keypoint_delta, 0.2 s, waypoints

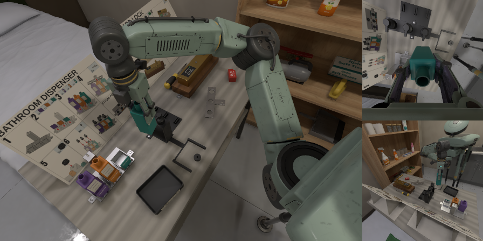R -160 469 344, 1 100 0, 94 -1 -35, 45. Base. Camera 1509, -7 83 55, 100 9 0

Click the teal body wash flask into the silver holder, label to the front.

R449522481507500503489501499 B500500500
